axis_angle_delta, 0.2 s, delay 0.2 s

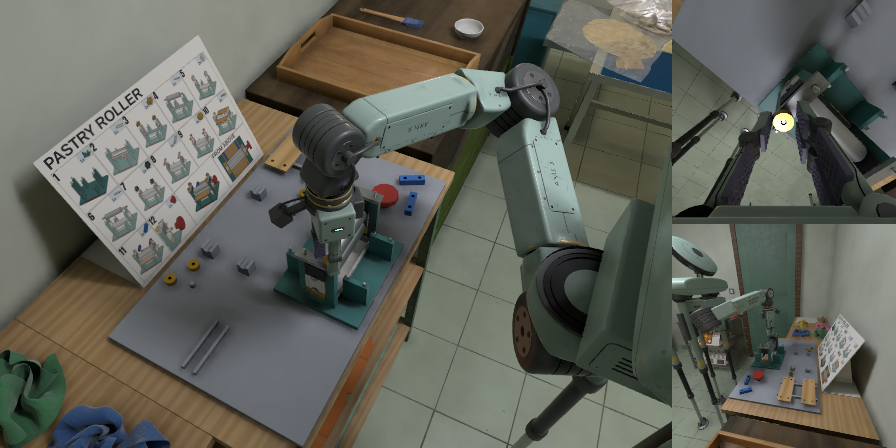R 577 8 174, 0 0 -100, 69 -72 0, 27. Camera 345 428 845, 29 -56 -77, -88 -47 0

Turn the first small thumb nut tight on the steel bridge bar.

position: 0.0 0.0 0.0; rotation: 0.00 0.00 1.00 52.9
